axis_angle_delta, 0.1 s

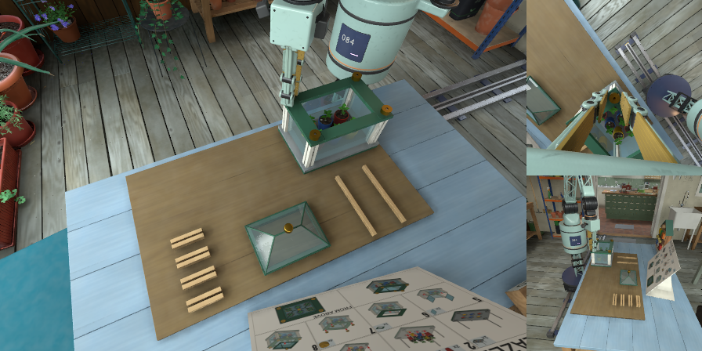R 644 82 180, 0 0 -100, -94 -34 0, 34. Base. Camera 1099 393 680, -37 -34 -86, -66 75 -1

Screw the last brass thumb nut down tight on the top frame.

position: 0.0 0.0 0.0; rotation: 0.00 0.00 1.00 20.6
base: 0.0 0.0 0.0
